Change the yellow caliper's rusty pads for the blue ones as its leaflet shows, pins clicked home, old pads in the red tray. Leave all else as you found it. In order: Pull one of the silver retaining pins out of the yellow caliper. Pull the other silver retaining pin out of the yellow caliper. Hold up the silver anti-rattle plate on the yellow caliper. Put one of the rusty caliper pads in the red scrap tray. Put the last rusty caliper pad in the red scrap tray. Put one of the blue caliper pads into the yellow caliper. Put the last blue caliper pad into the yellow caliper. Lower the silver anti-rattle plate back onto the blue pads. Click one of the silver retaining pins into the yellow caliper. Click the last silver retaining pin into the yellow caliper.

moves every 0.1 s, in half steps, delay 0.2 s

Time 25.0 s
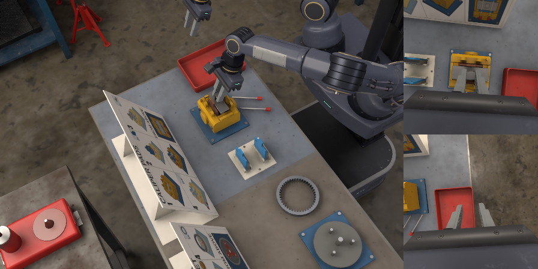C559 R466802535470594483451500587034e543728591 L488810470468593482451500587017e573741439

L532480448500496500500
L544494427
R503498498 L552498411500494500500
R507498490 L558500405500494500500
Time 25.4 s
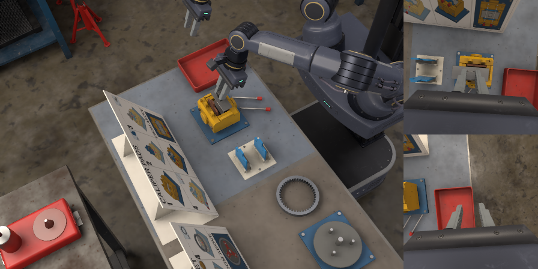C559 R466802535470594483451500587034e543728591 L492801464468593481450500587017e579737436

R513500476 L558502405502494499500
R522500452 L558502402502494499500
R533502430 L560502401500494500500
R541504412 L560500401499494498500
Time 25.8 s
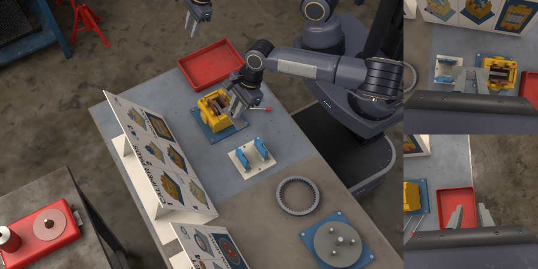C559 R466802533470594483451500587034e543728591 L503801446469593480447500585017e593733427

R543504406 L558502402499494498500
R544504400 L558502402500494500500
R546504399 L558502402500494500500
R545504402 L558500405
